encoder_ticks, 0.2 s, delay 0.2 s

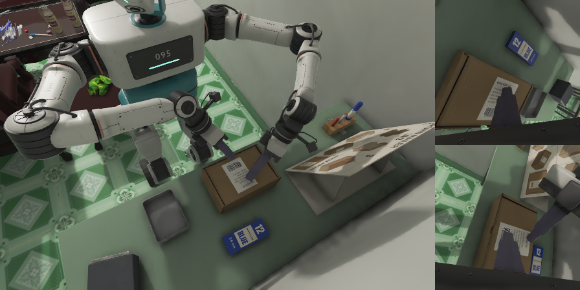R joints 106 20 -102 114 -107 55 3, 450 77 139, 38 43 -82, 90 5 44, 0. L joints 95 44 -96 91 -67 59 75, 539 100 122, 12 -55 -83, 53 -67 52, 0. Torso joints 287. Base. Camera 720 -167 792, -43 29 -86, 50 87 5
3251,2276,890,3340,833,2669,2087,0,3126,2554,957,3084,1284,2717,2901,0,287,0,0,2048

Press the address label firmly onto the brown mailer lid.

3274,2201,881,3225,928,2721,1904,0,3200,2698,972,3139,1348,2820,2836,78,287,0,0,2048
